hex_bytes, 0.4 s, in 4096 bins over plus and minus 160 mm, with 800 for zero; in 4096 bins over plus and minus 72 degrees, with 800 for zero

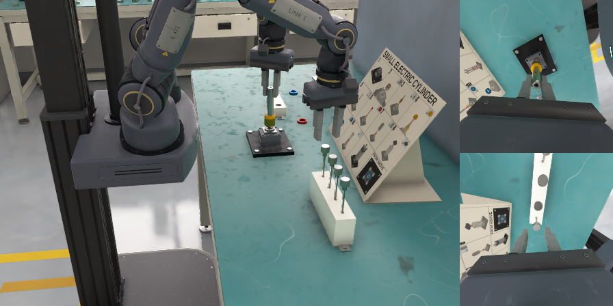R 212 496 996, 0 100 0, -95 0 -31, 35. L 107 513 1294, 0 100 0, -91 0 42, 19. Base. Camera 680, -1 48 88, 100 1 0

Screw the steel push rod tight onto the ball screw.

800800800800800800AED7FB7FD8027FF809D4EDCE800800800
